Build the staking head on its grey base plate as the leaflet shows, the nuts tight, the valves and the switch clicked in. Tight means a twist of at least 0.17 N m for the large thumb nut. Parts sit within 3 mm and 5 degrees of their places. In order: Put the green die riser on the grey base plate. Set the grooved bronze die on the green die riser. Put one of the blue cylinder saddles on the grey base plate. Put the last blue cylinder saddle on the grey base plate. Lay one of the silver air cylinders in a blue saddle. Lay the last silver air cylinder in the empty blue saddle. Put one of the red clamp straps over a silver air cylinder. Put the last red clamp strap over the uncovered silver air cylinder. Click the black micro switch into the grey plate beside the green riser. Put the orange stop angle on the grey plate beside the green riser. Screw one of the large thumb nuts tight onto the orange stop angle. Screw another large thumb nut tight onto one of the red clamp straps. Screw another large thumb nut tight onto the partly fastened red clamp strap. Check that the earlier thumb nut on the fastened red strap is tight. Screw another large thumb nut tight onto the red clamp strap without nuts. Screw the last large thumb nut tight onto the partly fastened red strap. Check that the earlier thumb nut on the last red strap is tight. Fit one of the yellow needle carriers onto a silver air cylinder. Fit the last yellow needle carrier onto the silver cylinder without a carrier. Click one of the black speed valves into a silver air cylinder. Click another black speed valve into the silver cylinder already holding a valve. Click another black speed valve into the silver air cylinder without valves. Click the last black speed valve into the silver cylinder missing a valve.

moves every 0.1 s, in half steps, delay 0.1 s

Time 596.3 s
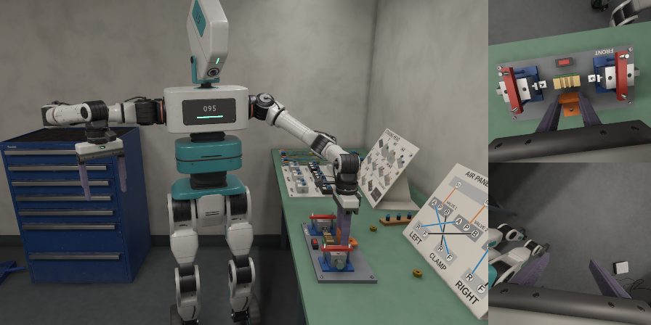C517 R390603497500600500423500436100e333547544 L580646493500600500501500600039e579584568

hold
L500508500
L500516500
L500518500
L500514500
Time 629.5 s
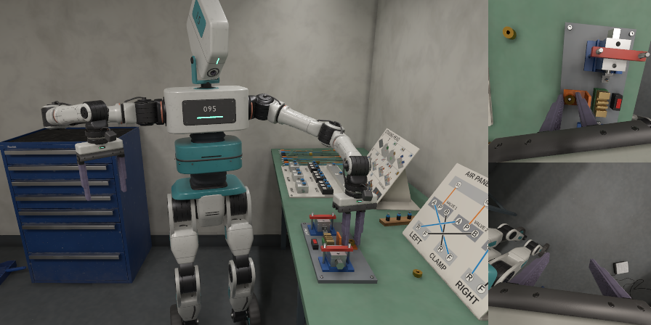C517 R390603497500600500423500436100e333547544 L588647492500600499402500478030e585571567

L500500500500446500500
L500500500500418500500
L500500500500400500500
L500500500500390500500
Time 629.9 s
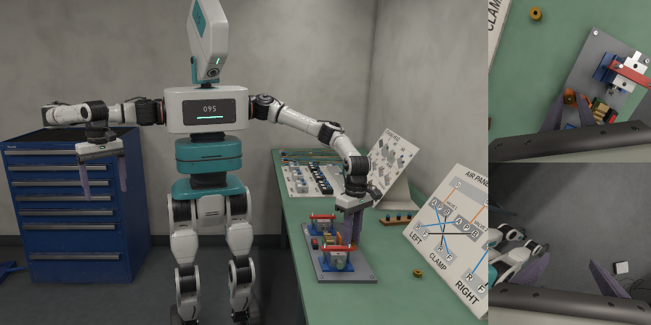C517 R390603497500600500423500436100e333547544 L588647492500600499423500437030e585572568

L500500500500386500500
L500502500500386500500
L500500500499388501500e496514501
L500500500499388501500
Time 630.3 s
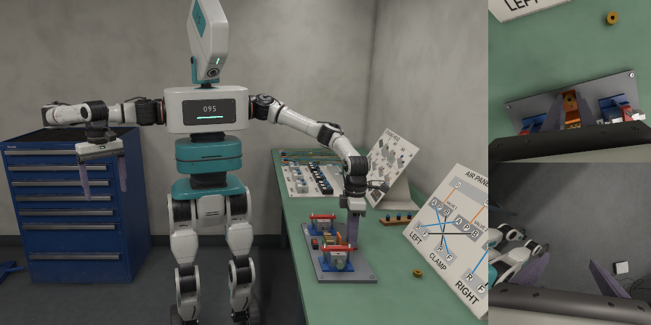C517 R390603497500600500423500436100e333547544 L588648492501600499497499400030e584573567

L501500501500386500500
L500500500500386500500
L500500500500386500500
L500500500500388500500
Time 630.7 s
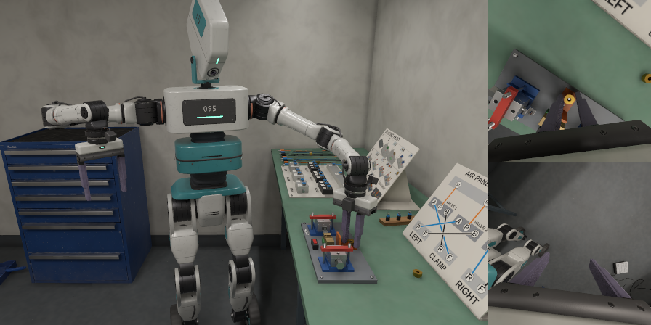C517 R390604497500600500423500436100e333547544 L588647492501600500574499433030e583575568

L500500500500388500500
L500500500500386500500
L500500500500386500500
L500502500500388500500
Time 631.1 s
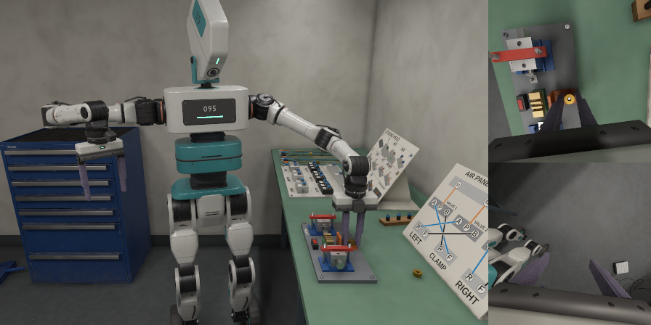C517 R390603497500600500423500436100e333547544 L588647492501600500599499513030e582577567

L500500500500388500500
L500500500500394500500
L500500500500404500500e492516500
L500500500500432500483
